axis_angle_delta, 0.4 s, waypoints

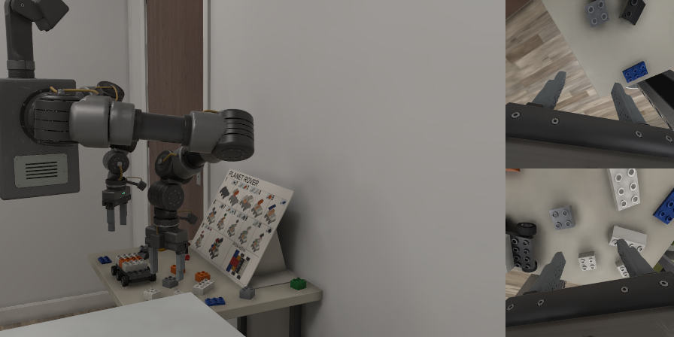R 345 -198 61, 0 0 -100, 38 -92 0, 80. L 368 219 92, 0 0 -100, -74 -67 0, 71. Base. Camera -253 -1456 571, 56 81 -16, 82 -57 1

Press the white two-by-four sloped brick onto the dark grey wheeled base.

right position: 1.4 -6.9 -1.9; rotation: 0.00 0.01 -1.00 27.8
left position: 0.0 0.0 0.0
base: 0.0 0.0 0.0
